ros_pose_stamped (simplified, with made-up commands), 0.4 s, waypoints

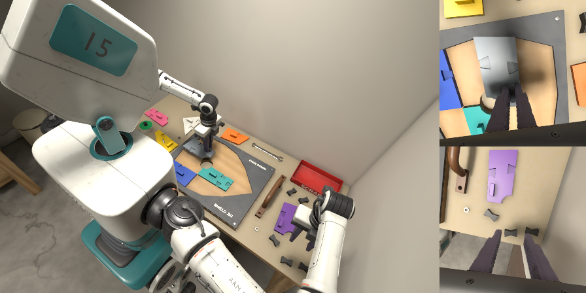R 281 -520 136, 0 0 -100, 8 -100 0, 44. L 457 -9 64, -1 0 -100, 100 0 -1, 11. Base. Camera -87 -414 882, 55 34 -76, 58 -81 5
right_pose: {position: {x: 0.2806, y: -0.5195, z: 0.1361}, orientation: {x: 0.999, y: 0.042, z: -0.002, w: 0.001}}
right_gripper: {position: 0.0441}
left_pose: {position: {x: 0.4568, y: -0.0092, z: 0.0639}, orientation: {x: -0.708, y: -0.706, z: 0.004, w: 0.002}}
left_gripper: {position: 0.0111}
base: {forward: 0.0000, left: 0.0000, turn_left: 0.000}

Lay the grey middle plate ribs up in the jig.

right_pose: {position: {x: 0.2809, y: -0.5194, z: 0.1363}, orientation: {x: 0.999, y: 0.040, z: -0.002, w: 0.000}}
left_pose: {position: {x: 0.4596, y: -0.0097, z: 0.0539}, orientation: {x: -0.708, y: -0.706, z: 0.002, w: -0.002}}
left_gripper: {position: 0.0001}
